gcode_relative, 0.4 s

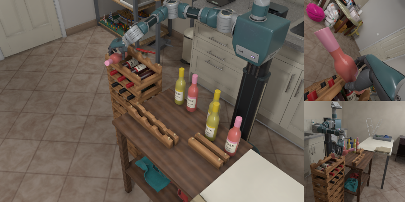R 507 -571 247, -12 -23 -97, 53 -84 13, 52, tips 19 11 127, 27 78 126, 4 78 126, -17 70 121, -30 90 109. Base. Camera 1253 636 1146, -48 -57 -67, -76 65 -1

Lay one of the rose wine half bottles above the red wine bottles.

G91 G1 X-73.9 Y-52.7 Z2.0 A-6.4 B6.6 C-13.9 S36.8
